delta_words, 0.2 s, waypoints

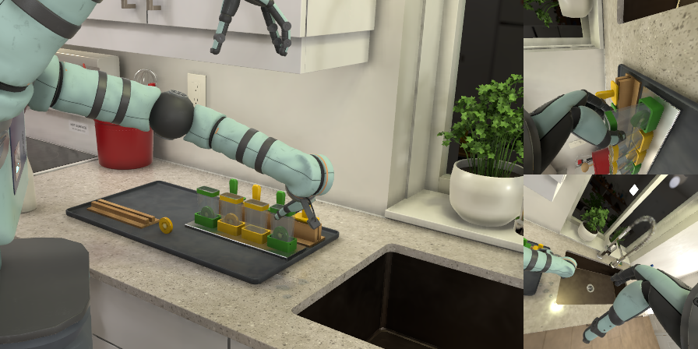R -17 100 962, 0 100 0, 97 0 26, 81, tips 13 -10 103, 18 89 104, 3 90 105. L 59 474 1267, -58 69 43, -60 0 -80, 21, tips 13 -21 104, 18 -55 105, 3 -55 106. Base. Camera 563, 1 29 96, 100 -2 0

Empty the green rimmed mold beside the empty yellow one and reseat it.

R right 0 tipaway 0 L up 13 tipaway 0 close 15t501487497i500508497m500505498 B500500500
